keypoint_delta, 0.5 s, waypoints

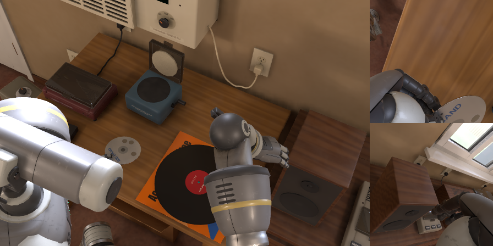R 184 814 463, 0 100 0, 96 0 29, 81, tips 13 -10 103, 18 89 104, 3 90 105, -11 90 102, -24 88 86. L -226 1184 682, 78 9 62, 7 -100 7, 0, tips 13 -34 105, 20 -45 105, 5 -43 105, -8 -34 49, -18 -34 44. Camera 1277, 2 82 57, 100 -2 0

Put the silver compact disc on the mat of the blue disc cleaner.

R500500500 L549441588480521519478520517t501488495i499505498m499506497r500499499l500499499
